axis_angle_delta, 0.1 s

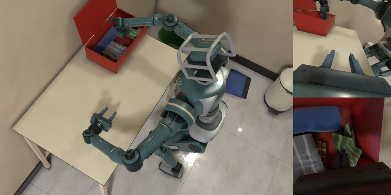R 619 -230 90, 1 -46 -89, 2 -89 46, 3. L 397 302 103, 1 -96 -29, -100 0 -1, 45. Base. Camera -70 940 1758, 18 -44 -88, -86 -50 7

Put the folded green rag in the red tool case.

right position: 0.1 0.8 -1.1; rotation: -1.00 0.02 0.00 1.1; gripper: 0.1
left position: 0.0 0.0 0.0
base: 0.0 0.0 0.0
